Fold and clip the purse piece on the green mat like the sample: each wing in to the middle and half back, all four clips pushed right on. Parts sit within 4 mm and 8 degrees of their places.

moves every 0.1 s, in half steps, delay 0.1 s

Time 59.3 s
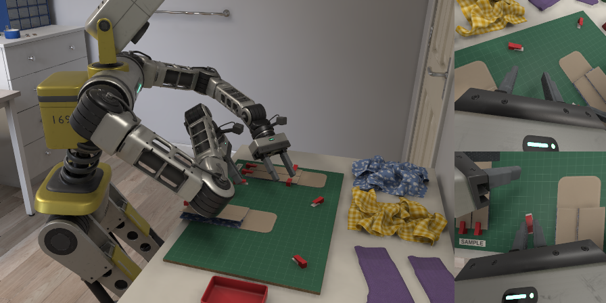C522 R507641532552586497494500400012e489615466 L540640534540566436415500447049e478593628

hold
hold
hold
B496500497
B486500489
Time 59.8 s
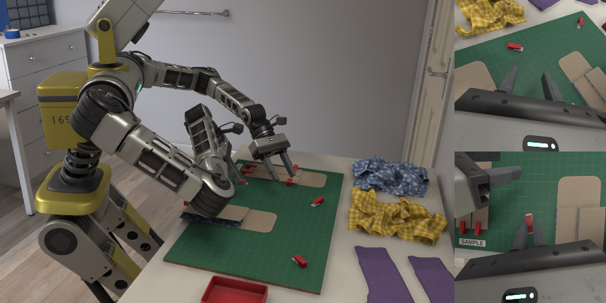C522 R506641532552586497494500400012e489615465 L539640534539566436415500447049e478593628

B471501478
R497498499 L497498499502502499500 B456501467
R497498499 B446502459
L497498499500500500500 B441502455
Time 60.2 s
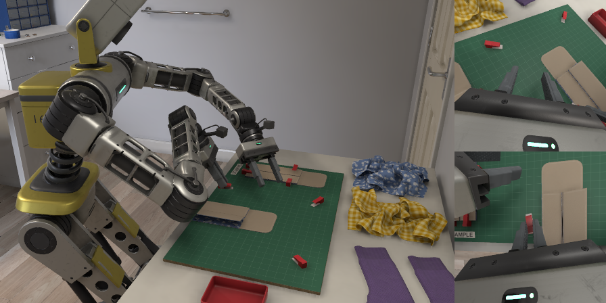C522 R490641523551586492485500401012e466615458 L523640522533566433410500456049e470593621

R499500498 B441503454
L500500500 B445502457
B454502464
B466501473
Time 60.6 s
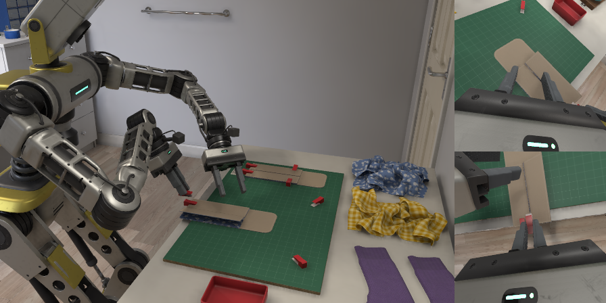C522 R464641512550585486473500404012e433615451 L497640508525566429405500467049e458593613

B481501485
R503502503 L502502504
hold
hold
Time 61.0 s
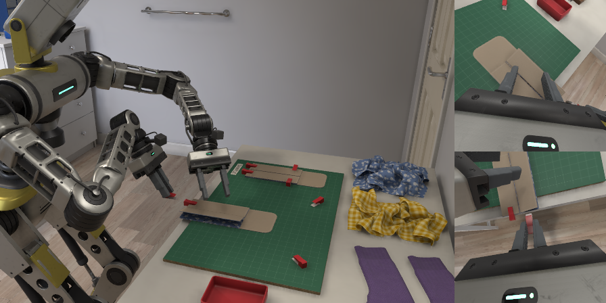C522 R460641511549586484470500405012e426615451 L492640506523566429405500470049e455593612

hold
hold
hold
R498524501e502492490 L500528500496500500500
R496548500e504484485 L499552498492500497500
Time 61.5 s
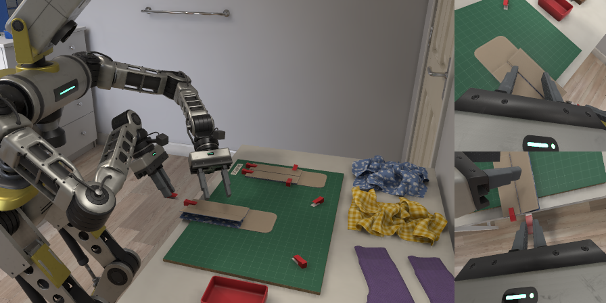C522 R460641511549586484470500404012e427615451 L492640506523566429405500470049e455593612

R502554499e506480482 L497552499
R507544497e507482486 L498534501497500499500
R507526497e505488491 L500526500
L500526500
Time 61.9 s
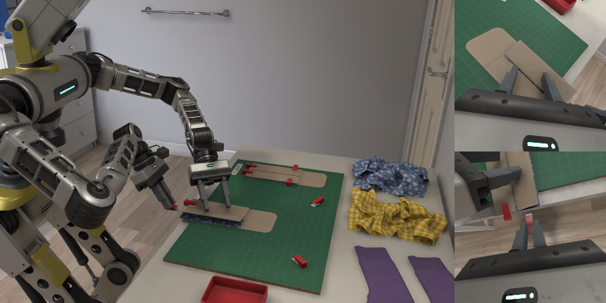C522 R460652511549585484470499405012e428611448 L492650506523563426405500470049e453599612

L501518502
hold
hold
L497518503
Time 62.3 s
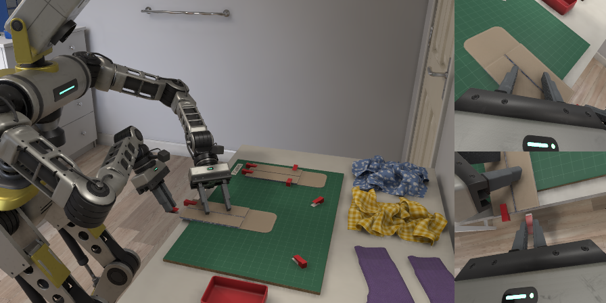C522 R460652511549585484470500404012e428611448 L492651505524562425405500470049e453599612

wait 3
R503500501
hold
hold
R502500499
hold
R507500497
R517500495e506486493
R525500492503502501500e509478492
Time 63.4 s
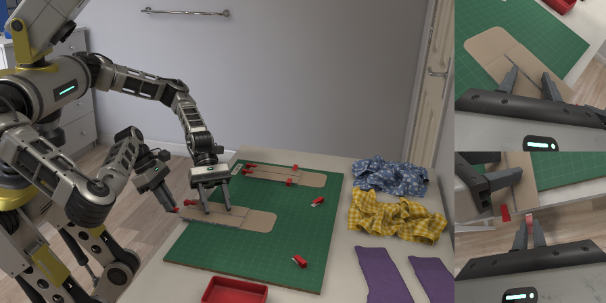C522 R461652511549585484470500404012e428611448 L492651505524561425405500470049e453599612

R525500492e509478492
R523500492500500500500e508480494
R519498494e509480496
R517498495e509478496
